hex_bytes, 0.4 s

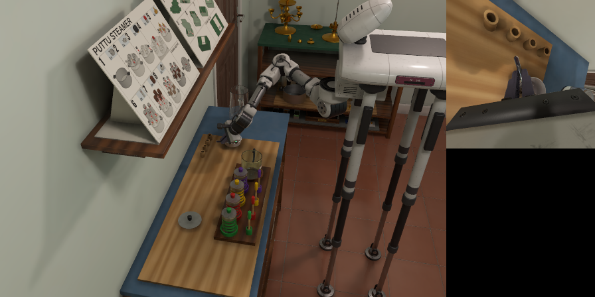R -28 1264 1746, -46 80 38, -28 -53 80, 7. Base. Camera 2113, -1 60 80, 100 2 0

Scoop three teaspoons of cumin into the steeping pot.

7AF78B7949777EA777FFF800800800
